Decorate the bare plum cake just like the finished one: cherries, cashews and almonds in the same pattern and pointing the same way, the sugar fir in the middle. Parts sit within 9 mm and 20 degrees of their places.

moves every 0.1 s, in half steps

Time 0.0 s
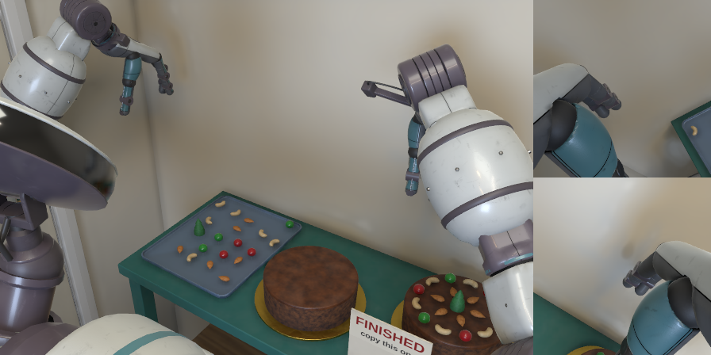C531 R574633479500600501556499583119t521486652i530630654m506630655e582641363 L428633565499600500444499417119t522514652i530370654m506370654e344659506

hold
hold
L504496501
L510490499504502499500e499488503
L516482499506504498500e492480503
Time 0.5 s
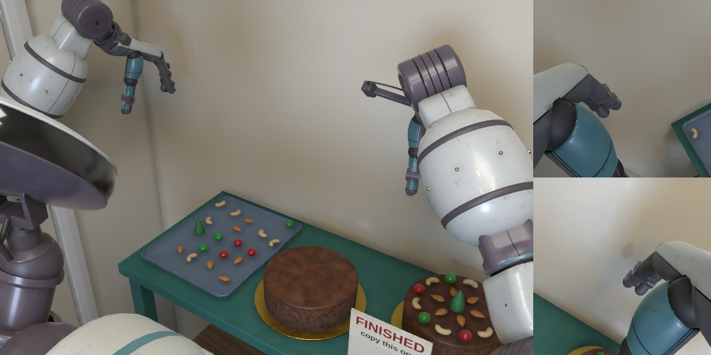C531 R574633479500600501556499583119t521486652i530630654m506630655e582641363 L430632565500600501444501417119t522514652i530370654m506370654e344658507

L520474497507504496500e493474504
L528468495507504496500e496468506
L532462493509506495500e496464506
L534458495511506494500e491456505
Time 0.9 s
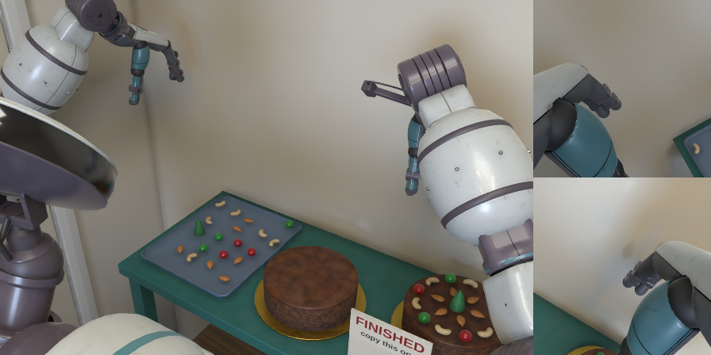C531 R574633479500600501556499583119t521486652i530630654m506630655e582641363 L436625564503600507440507420119t522514652i530370654m506370654e343651508

L536458494510506492500e484450503
L535456490510508492500e484450501
L534454488512508492500e483452500
L534454488511508490500e480448498
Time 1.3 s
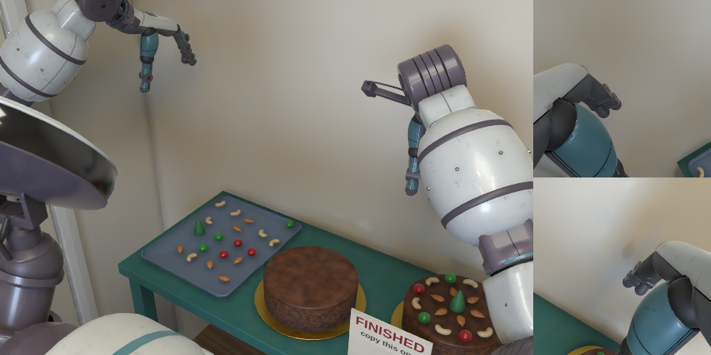C531 R574633479500600501556499583119t521486652i530630654m506630655e582641363 L444615563508599515437517424119t522514652i530370654m506370654e340640509

L532456489509506489500e480446496
L528458490507506489500e479446494
L522458490507506489500e476446491
R496500501 L499504503500500500500
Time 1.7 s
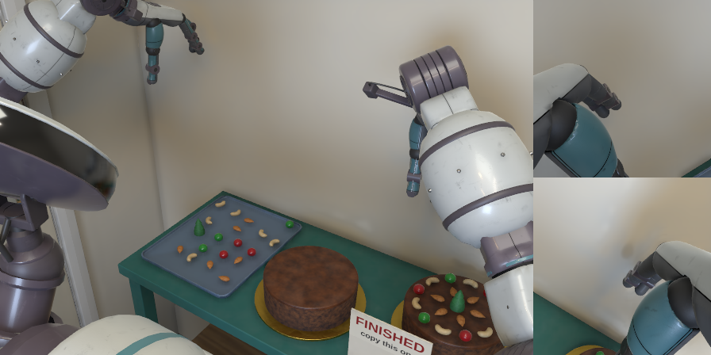C531 R575634478500600501556500583119t521486652i530630654m506630655e582642362 L448610561512598518436521426119t522514652i530370654m506370654e338633508

R497496503
L499500503
hold
hold
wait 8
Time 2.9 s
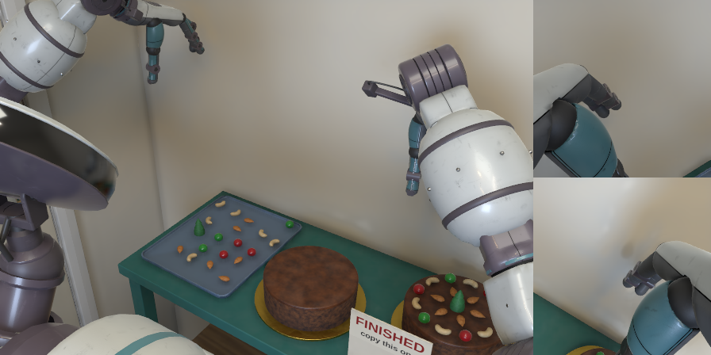C531 R575633478500600501556499583119t521486652i530630654m506630655e582641363 L448610562512598518436521426119t522514652i530370654m506370654e338633508

L496502501e578584518
Le613612522
hold
hold
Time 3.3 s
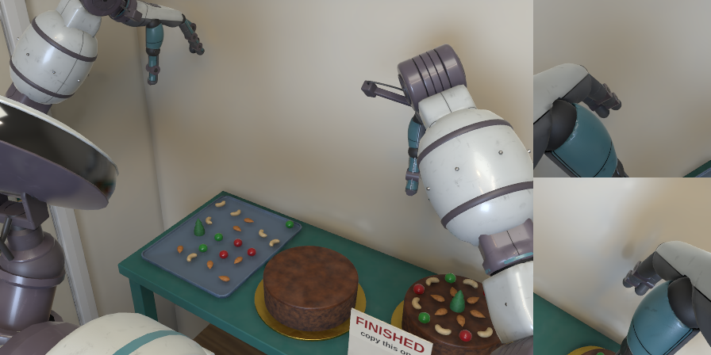C531 R575633479500600501556500583119t521486652i530630654m506630655e582641363 L448611562513598518436521426119t522514652i530370654m506370654e352647511

hold
L496496495500500500500
R494500502501500502500
R491506510502500506500
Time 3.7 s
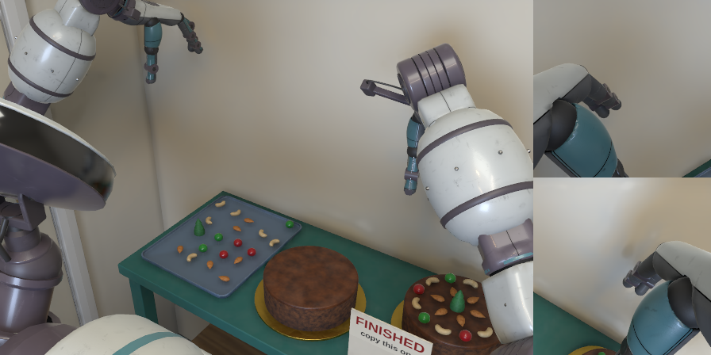C531 R574633479499600501556499583119t521486652i530630654m506630655e582641363 L448610561513598518436522426119t522514652i530370654m506370654e352647511

R482510517505500509500e500500500 L503504503
R475510519506500511500e500498500
R465508521508500516500e500500500
R456510526509500520500e500502500
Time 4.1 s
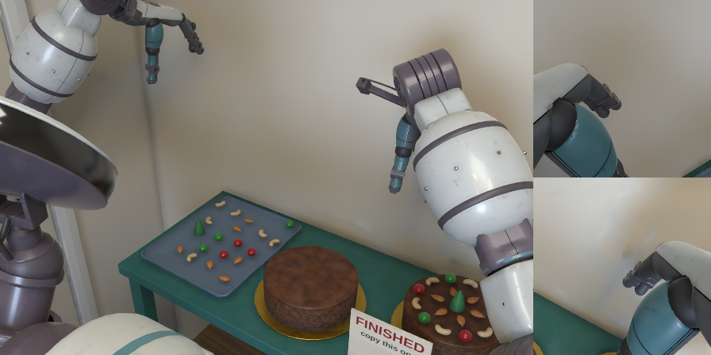C531 R567635484489599506556501583119t521486652i530630654m506630655e582641363 L448610562512598518436521426119t522514652i530370654m506370654e352647511

R451512529510500524500e498504507
R444512534510502528500e498504507
R436514537512504534500e499506503
R428512535511504538500e499504503
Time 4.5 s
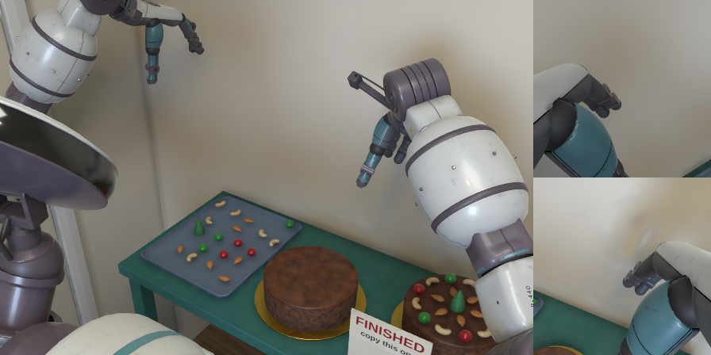C531 R555637490471595513556506583119t521486652i530630654m506630655e582642365 L448610562512598518436521426119t522514652i530370654m506370654e352647511

R421510534509504544500e499506503
R417506535508506548500e498502507
R412502534506510555500e499506503
R410500533504512560500e498508505
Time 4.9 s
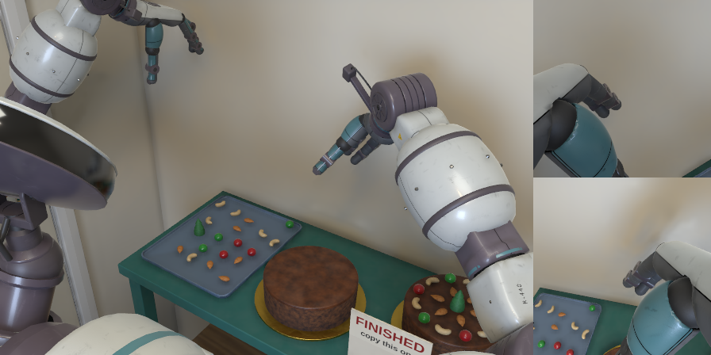C531 R533638499437575520555524580119t521486652i530630654m506630655e581642366 L448610562512598518436521426119t522514652i530370654m506370654e352647511

R407494532501512563500e497508510
R409490529496514569500e498508507
R412484528491516573500e497506510
R419480528488518576500e498506505
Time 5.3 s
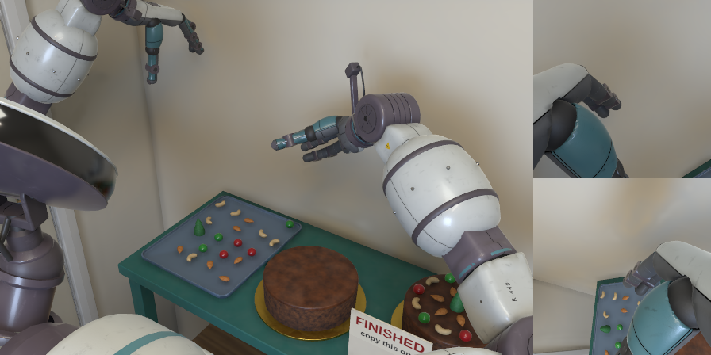C531 R513633506411536526543553573119t521486652i530630654m506630655e581644369 L448610562512598518436521426119t522514652i530370654m506370654e352647511

R427478527484520582500e496508508
R438476528476522584500e496510508
R449478530470522586500e497508510
R461480534465524590500e497506510
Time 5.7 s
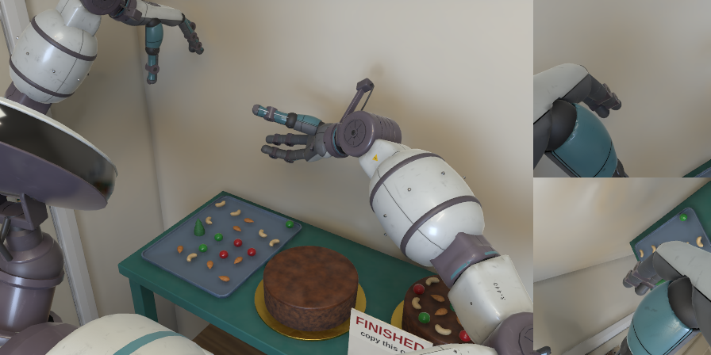C531 R500626513410484539509583555119t521486652i530630654m506630655e580645371 L448610562512598518436521426119t522514652i530370654m506370654e352647511

R475488538460524592500e496510508
R488494540457524591500e495508510
R500506542453526592500e496510508
R509518544448526594500e496510508
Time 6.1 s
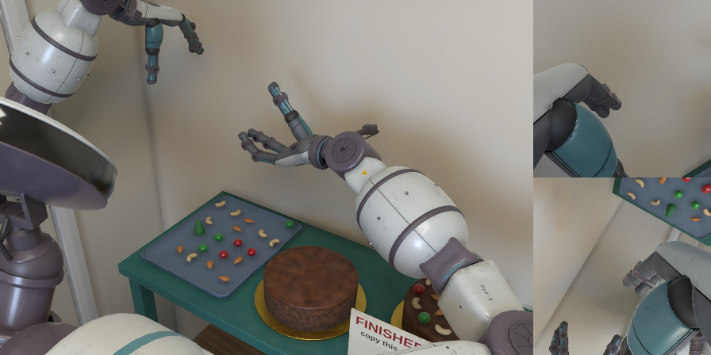C531 R499624523445449566456585529119t521486652i530630654m506630655e579647373 L448610562512598518436521426119t522514652i530370654m506370654e352647511

R516530545446526595500e497502510
R521536543446526595500e496500512
R521536542445526593500e496494514
R516528535449522587500e496484518
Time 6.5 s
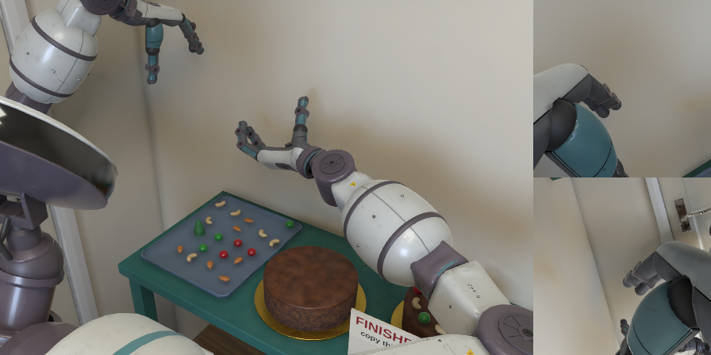C531 R505631533489456589415551515119t521486652i530630654m506630654e578647376 L448610562512598518436521426119t522514652i530370654m506370654e352647511

R508516529454520581500
R504510524458520574500
R498510520458520569500
R497518516459520565500
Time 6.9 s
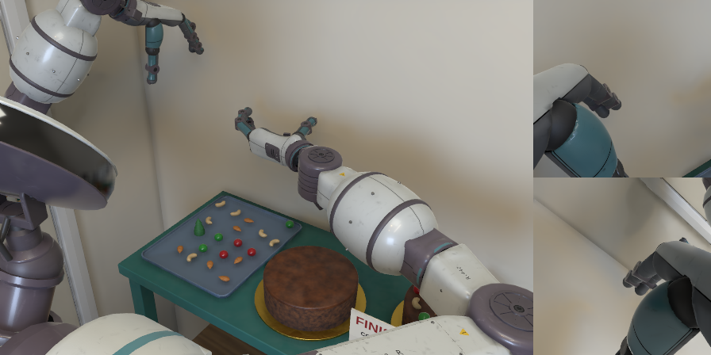C531 R508636539522496597403496522119t521486652i530630654m506630654e577642381 L448610562512598518436521426119t522514652i530370654m506370654e352647511

R495524510458520563500
R493532504457520561500
R489538499458520557500e494462519
R487542494459522552500e495462516
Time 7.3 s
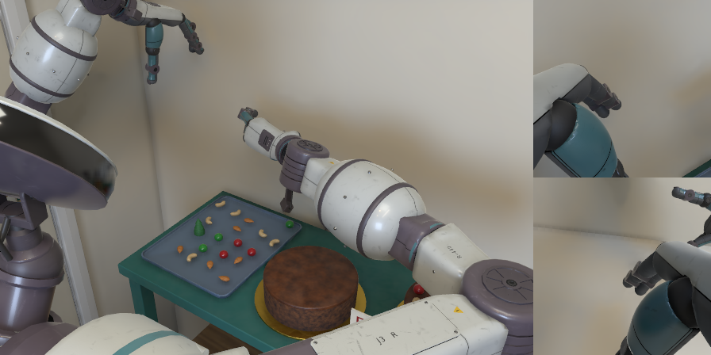C531 R506646540529537588417464543119t521486652i530630654m506630654e575635385 L448610562512598518436521426119t522514652i530370654m506370654e352647511

R485544488457524548500e492464520
R483546482457524547500e494466515
R481544477460522543500e493466515
R482546472460524539500e494472513
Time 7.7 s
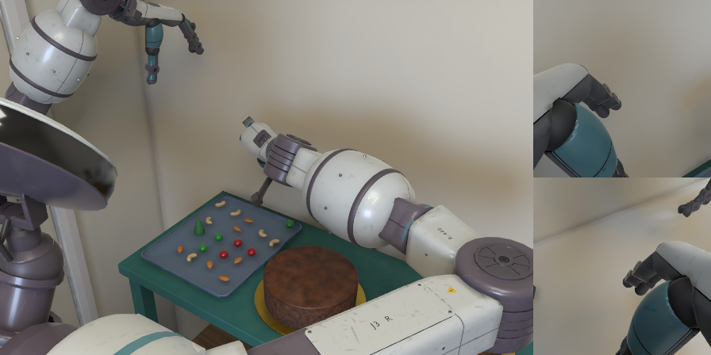C531 R503657534524571566441456568119t521486652i530630654m506630654e574629389 L448610562512598518436521426119t522514652i530370654m506370654e352647511

R481542469461524534500e491470516
R480542467462522530500e492470513
R481536464465522527500e493472511
R481534464466522524500e493474511
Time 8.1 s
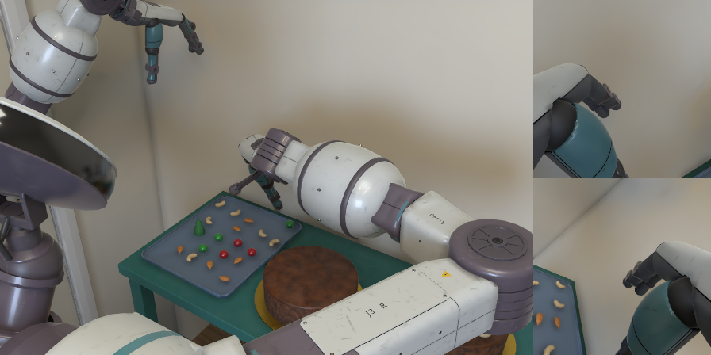C531 R498667526515590541463467587119t521486652i530630654m506630654e572623391 L448610562512598518436521426119t522514652i530370654m506370654e352647511

R484530465469520521500e494478508
R484526465472518518500e496478506
R486524467474518515500e496480506
R487520468477516514500e492482509
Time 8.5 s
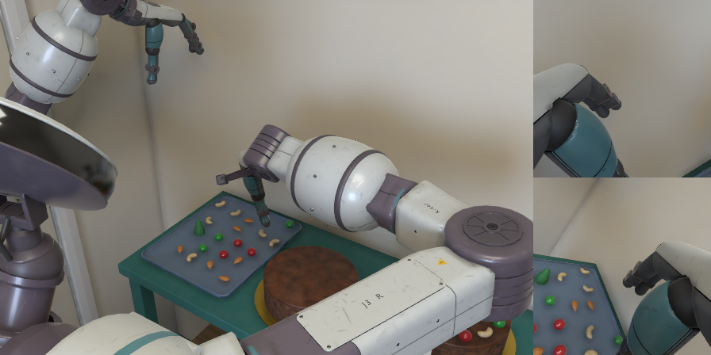C531 R495672518507597523478479595119t521486652i530630654m506630654e571619393 L448610562512598518436521426119t522514652i530370654m506370654e352647511

R488516472479514512500e496486506
R489514474482512508500e496488506
R491510480486508507500e497488503
R494506483489506506500e497492503
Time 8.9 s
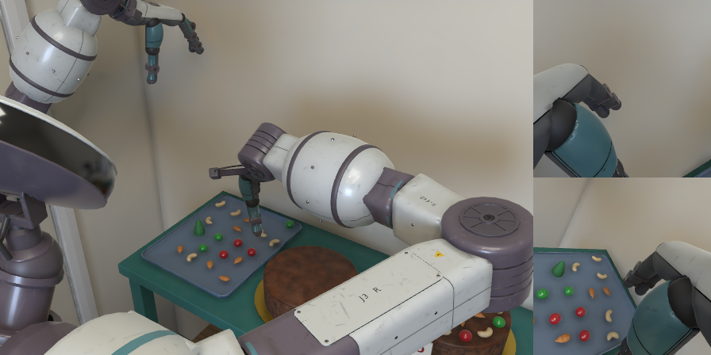C531 R492676512501600509488491599119t521486652i530630654m506630654e570616394 L448610562512598518436521426119t522514652i530370654m506370654e352647511

R496506489491506503500e499496503
R497504492494504502500e496496506
hold
hold
